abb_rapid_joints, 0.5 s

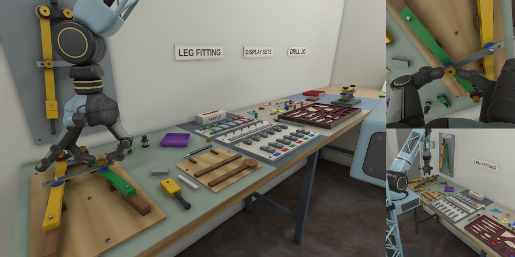R joints -18 45 23 97 -25 40 -2, 642 406 60, 2 3 -100, 57 82 4, 26, tips 0 -26 158, 30 122 159, 0 23 160, -30 124 157. Torso joints 489. Camera 140 532 297, 71 -63 -33, -67 -74 -4
MoveAbsJ [-18.2,45.3,23.1,97.5,-24.7,40.1,-1.7], vmax, fine, tool0;
g_MoveTo 26.1;
Set_thumb [0.0,-26.3,157.9];
Set_index [30.3,122.4,159.1];
Set_middle [0.0,23.1,159.6];
Set_ring [-30.3,124.5,157.1];
Set_torso [488.7];

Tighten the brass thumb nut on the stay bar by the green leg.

MoveAbsJ [-19.8,44.9,20.8,97.5,-22.7,39.6,4.9], vmax, fine, tool0;
g_MoveTo 16.0;
Set_thumb [0.0,-20.6,157.5];
Set_index [30.3,125.0,156.5];
Set_middle [0.0,19.1,159.7];
